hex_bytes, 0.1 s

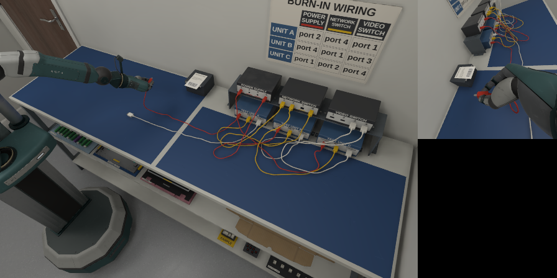R -364 777 985, 20 53 82, 79 40 -46, 0, tips 15 36 124, 18 57 126, 7 45 63. Base. Camera 1819, -8 78 62, 100 10 0

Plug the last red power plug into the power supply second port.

7FF8077F9800800800FFF800800800800800800800800800800800800
